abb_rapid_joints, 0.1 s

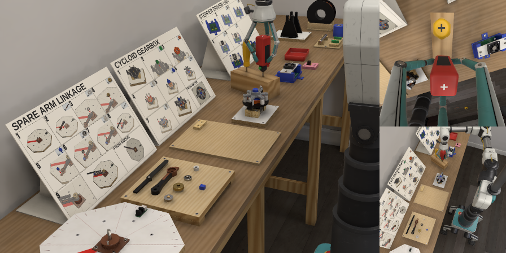R joints 87 76 -83 103 -91 92 -14, 458 -384 133, 0 0 -100, -76 -65 0, 36, tips 0 -28 197, 22 15 199, -16 10 198. Torso joints 342. Camera -207 1316 770, 46 -77 -44, -87 -48 -6
MoveAbsJ [87.3,76.4,-82.9,103.3,-91.1,92.4,-13.6], vmax, fine, tool0;
g_MoveTo 36.3;
Set_thumb [0.0,-27.5,197.5];
Set_index [22.3,15.1,199.0];
Set_middle [-16.3,10.2,198.4];
Set_torso [341.5];

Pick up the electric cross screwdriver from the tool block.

MoveAbsJ [87.5,76.3,-82.8,103.2,-91.0,92.5,-13.6], vmax, fine, tool0;
g_MoveTo 21.5;
Set_thumb [0.0,6.6,185.5];
Set_index [-22.2,-15.4,174.9];
Set_middle [27.2,-15.2,174.5];
